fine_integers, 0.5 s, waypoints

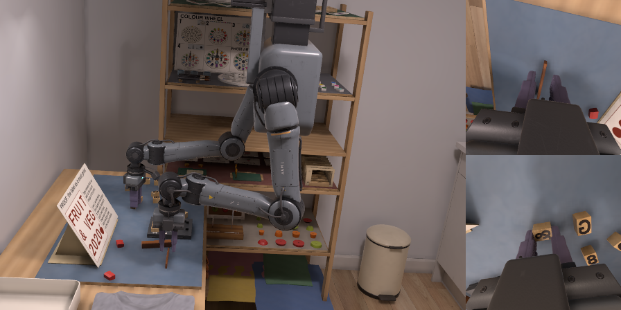R 512 -179 36, 0 0 -100, -16 -99 0, 27. L 329 230 88, 0 0 -100, 100 6 0, 26. Base. Camera 158 1669 920, -1 -94 -33, -100 -2 8
51153,-17925,3583,-31305,2450,65,2686,32945,22973,8779,-21502,-22870,3,2600,0,0,0

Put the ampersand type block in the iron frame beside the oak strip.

50587,-17512,6143,-31287,2452,40,1886,32947,22977,8782,-21615,-22795,14,2600,8,-1,0
